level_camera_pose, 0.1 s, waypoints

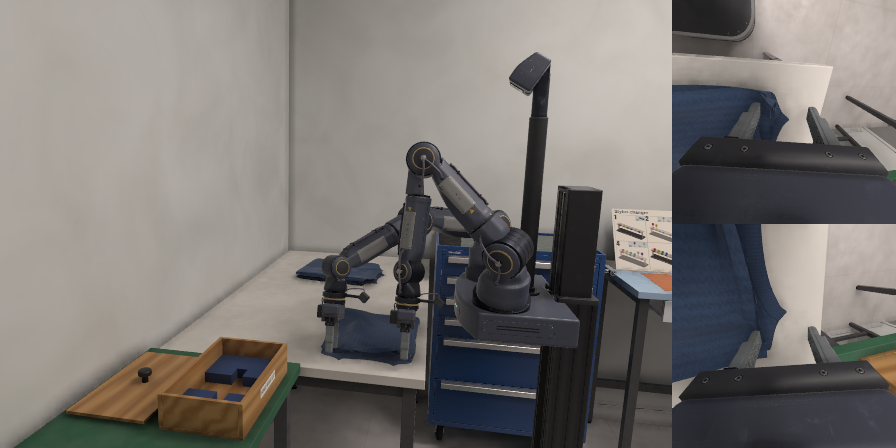R -1 577 1337, -4 97 -23, -18 -23 -96, 64. L 202 577 1302, -4 98 -21, -18 -22 -96, 64. Base. Camera 614, 0 17 99, 100 -2 0
R500644584496597477482477404064 L550644576496598479482478404064 B500500500

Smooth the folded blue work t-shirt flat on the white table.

R499644583495597474482474405064 L550644573495597475482475405064 B500501500
